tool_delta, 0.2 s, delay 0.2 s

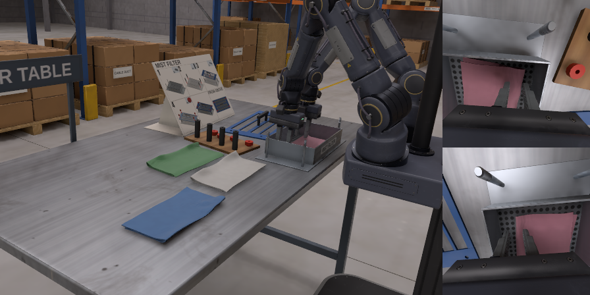R 332 460 1530, -3 100 2, 84 4 -54, 26. L 241 460 1387, -3 100 3, -84 -4 54, 26. Base. Camera 491, 2 33 94, 100 -5 0

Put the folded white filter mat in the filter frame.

R500497490504500500500 L500503490495500500500 B500500500
